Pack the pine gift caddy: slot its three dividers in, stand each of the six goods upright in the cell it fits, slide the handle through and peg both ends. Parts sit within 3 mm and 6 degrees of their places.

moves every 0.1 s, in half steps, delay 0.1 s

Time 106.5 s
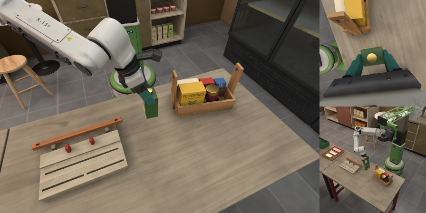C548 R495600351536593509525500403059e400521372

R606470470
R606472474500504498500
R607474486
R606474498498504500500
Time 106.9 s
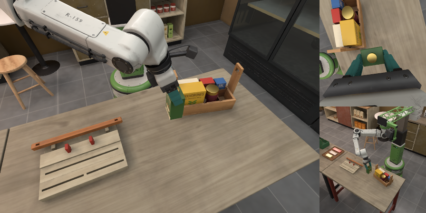C548 R518594345536593509522501403059e419519359

R606474516
R601472530500504498500
R597472545
R590474558500502500500
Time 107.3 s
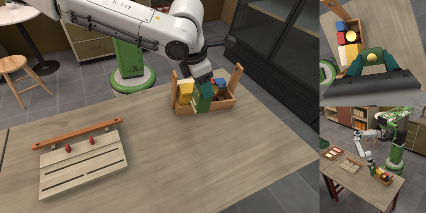C548 R540589351537593508520500402059e438515351

R583476570500502500500
R578476577498504500500
R574482581
R574490581500502500500
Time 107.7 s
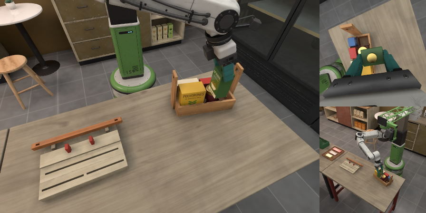C548 R557585366536593506518499402059e457509348

R565508572
R554524559500502498500
R534532537
R516530519
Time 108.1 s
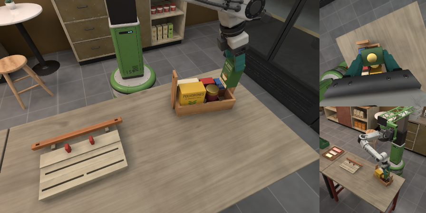C548 R569590379537593506517499401059e473510349

R503518506
hold
hold
hold
R500510498
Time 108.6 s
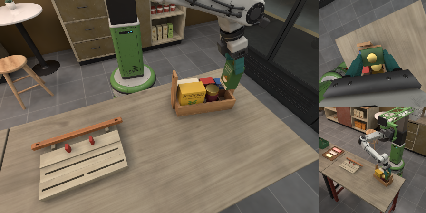C548 R569592380537593506517500401059e474511349

R500524498
R500540498
R500550500
R498554500
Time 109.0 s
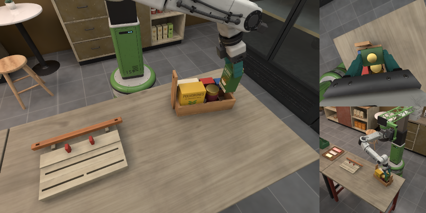C548 R569599379537593506517500401059e475516348

R498546502
R498544502
R500544500
R500544500
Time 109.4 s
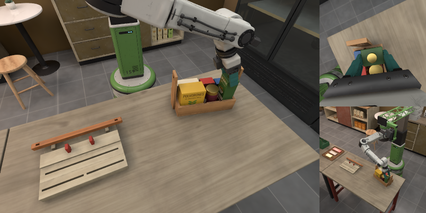C548 R569610379537593506517500401059e477523348

R500538502
R498528500
R498518500
R500508500
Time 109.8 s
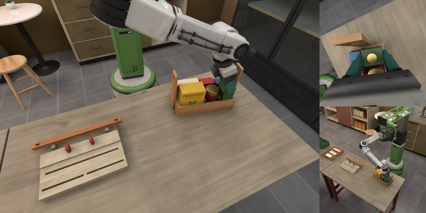C548 R569617379537593506517500401059e478528349

hold
hold
R500500500500500500511
hold
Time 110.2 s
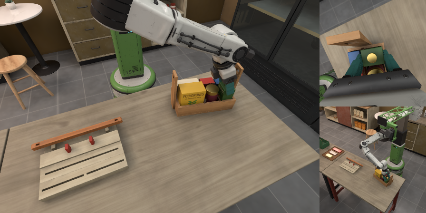C548 R569618379537593506517500401059e478528349

hold
hold
hold
hold
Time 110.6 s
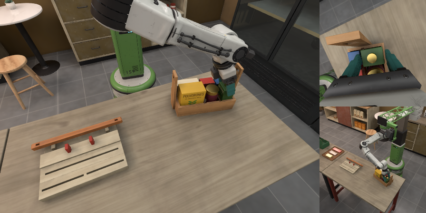C548 R569618379537593506517500401070e478528349

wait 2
R494484499
R486468497500500500468
R476444496500502500500
R465428493500506500500
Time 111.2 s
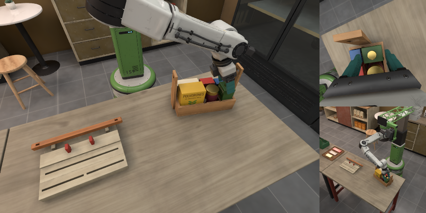C548 R566612379537593506516500401070e474523348

R455422488498516500500
R447432487498528500500
R448448487498536502500
R454464484496538502500
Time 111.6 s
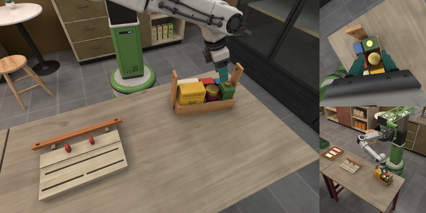C548 R556597376537593498498499400042e464511348

R458474486496538500500
R456478486496538500500
R454482486496538502500
R454484486496538502500
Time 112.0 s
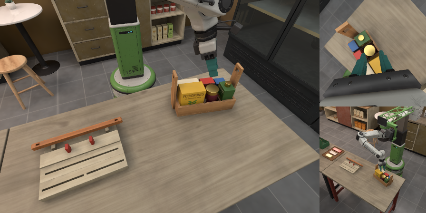C548 R547593373534593485471496405038e459504349

R454486486498538500500
R452486485500538500500
R450488485502540500500e468484505
R448492487504540500500e471486507
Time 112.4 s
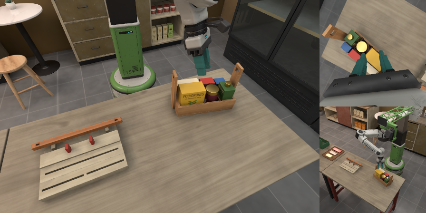C548 R536590370529593476445496417038e452501350

R448494487504538498500
R448494487506536497500
R448494487506536495500
R448496487506538495500
